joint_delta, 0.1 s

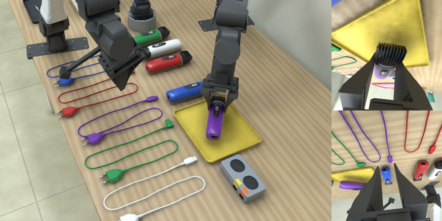R joints 18 21 83 74 66 -83, 405 -156 104, -9 39 -92, -98 -21 0, 27. L joints 26 32 82 37 90 -2, 496 89 44, 42 -21 -88, 47 88 1, 39. Camera 1124 -249 750, -66 21 -72, 27 96 2

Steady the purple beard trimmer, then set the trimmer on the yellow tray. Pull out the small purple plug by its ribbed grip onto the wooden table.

L499500523476497505490
